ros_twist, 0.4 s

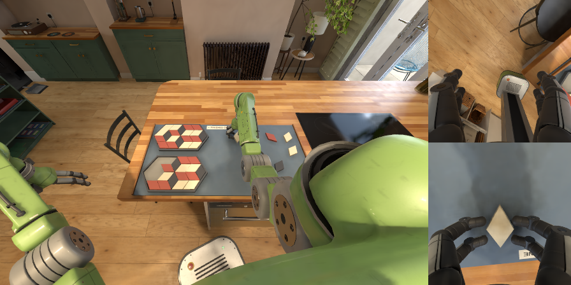R 562 -394 16, 0 0 -100, 53 85 0, 39, tips 18 -28 131, 18 27 131, -18 27 131, -18 -29 131. L 508 381 153, 0 0 -100, 29 -96 0, 126, tips 18 74 147, 18 -74 147, -18 -74 147, -18 74 147. Base. Head -25 53. Camera 102 -31 714, 55 -25 -80, -42 -91 0

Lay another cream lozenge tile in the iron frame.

right_twist: {linear: {x: 0.000, y: -0.001, z: -0.003}, angular: {x: 0.00, y: 0.00, z: 0.00}}
right_gripper: {position: 0.028}
right_thumb: {thumb_x: 0.000, thumb_y: 0.010, thumb_z: 0.000}
right_index: {index_x: 0.000, index_y: -0.016, index_z: 0.000}
right_middle: {middle_x: 0.000, middle_y: -0.016, middle_z: 0.000}
right_ring: {ring_x: 0.000, ring_y: 0.016, ring_z: -0.002}
left_twist: {linear: {x: 0.000, y: 0.000, z: 0.000}, angular: {x: 0.00, y: 0.00, z: 0.00}}
left_gripper: {position: 0.126}
left_thumb: {thumb_x: 0.000, thumb_y: 0.000, thumb_z: 0.000}
left_index: {index_x: 0.000, index_y: 0.000, index_z: 0.000}
left_middle: {middle_x: 0.000, middle_y: 0.000, middle_z: 0.000}
left_ring: {ring_x: 0.000, ring_y: 0.000, ring_z: 0.000}
cmd_vel: {linear: {x: 0.000, y: 0.000}, angular: {z: 0.000}}
head: {pan: 0.00, tilt: 0.00}
